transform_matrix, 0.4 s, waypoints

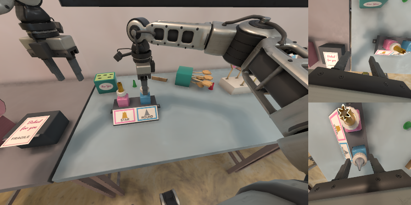R 494 -85 123, 0 -1 -100, 99 -10 0, 54. L 515 170 204, 0 0 -100, -28 -96 0, 59. Base. Head -16 42. Camera 120 -23 378, 71 -20 -67, -27 -96 0
right matrix: 0.104 0.995 -0.003 0.494 0.995 -0.104 -0.007 -0.085 -0.007 -0.002 -1.000 0.123; gripper: 0.054
left matrix: 0.960 -0.280 0.001 0.515 -0.280 -0.960 0.002 0.170 0.001 -0.003 -1.000 0.204; gripper: 0.059
base: 0.000 0.000 0.000
head: -0.278 0.735

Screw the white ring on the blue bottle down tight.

right matrix: -0.692 0.722 0.002 0.495 0.722 0.692 0.000 -0.085 -0.001 0.002 -1.000 0.122
left matrix: 0.960 -0.280 0.001 0.516 -0.280 -0.960 0.002 0.169 0.001 -0.003 -1.000 0.204
